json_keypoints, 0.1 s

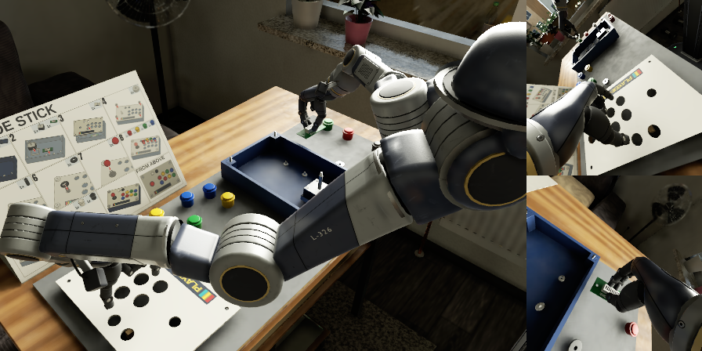R 554 -198 94, 1 -1 -100, 100 -4 1, 8, tips 15 33 124, 22 56 126, 6 56 125, -10 43 56, -22 42 51. L 462 422 74, 0 0 -100, -1 100 0, 55, tips 15 1 125, 15 -95 126, 6 -43 74, -10 -40 66, -22 -39 60. Base. Camera -35 630 715, 53 -58 -62, -73 -68 2
{"right": {"points": [552.9, -197.0, 213.7, 539.9, -197.6, 93.6, 567.8, -198.7, 93.8], "thumb": [15.1, 33.3, 123.8], "index": [21.6, 56.3, 125.8], "middle": [5.7, 56.2, 124.6], "ring": [-10.4, 42.6, 55.6], "little": [-22.0, 41.7, 50.7]}, "left": {"points": [461.5, 421.7, 193.5, 461.5, 459.6, 73.6, 462.3, 384.3, 73.5], "thumb": [14.8, 1.4, 124.6], "index": [15.3, -94.5, 125.6], "middle": [6.2, -43.4, 74.3], "ring": [-10.0, -40.2, 66.5], "little": [-21.5, -39.0, 59.8]}, "base": [0.0, 0.0, 0.000]}

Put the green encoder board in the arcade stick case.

{"right": {"points": [548.5, -184.5, 221.3, 540.1, -186.9, 101.2, 559.9, -184.5, 101.5], "thumb": [19.0, 61.9, 111.3], "index": [20.7, 40.2, 119.2], "middle": [5.2, 43.1, 117.8], "ring": [-10.6, 42.8, 55.3], "little": [-21.3, 40.9, 51.2]}, "left": {"points": [461.7, 421.4, 193.8, 461.7, 459.2, 73.9, 462.5, 384.2, 73.8], "thumb": [15.6, 1.7, 124.2], "index": [15.3, -94.7, 125.6], "middle": [6.2, -43.2, 74.9], "ring": [-10.1, -40.0, 66.7], "little": [-21.1, -39.0, 60.2]}, "base": [-0.1, 0.0, 0.000]}
